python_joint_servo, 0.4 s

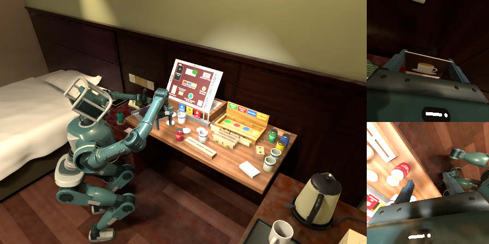R joints 122 21 -85 69 -67 115 124, 472 -115 428, 1 -1 -100, -94 -35 0, 74. L joints 69 87 -90 74 -144 26 71, 485 744 116, 64 56 -52, 65 -76 0, 100. Torso joints 132. Base. Camera 332 -1237 1239, 18 80 -57, 98 -22 0
right.servo_j([2.133, 0.363, -1.485, 1.198, -1.164, 2.016, 2.161])
right.gripper.move(0.074)
left.servo_j([1.198, 1.522, -1.566, 1.285, -2.519, 0.454, 1.244])
left.gripper.move(0.100)
torso.move(0.132)
base.move(0.000, 0.000, 0.000)

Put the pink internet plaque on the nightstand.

left.servo_j([1.183, 1.514, -1.571, 1.275, -2.543, 0.443, 1.276])
left.gripper.move(0.096)
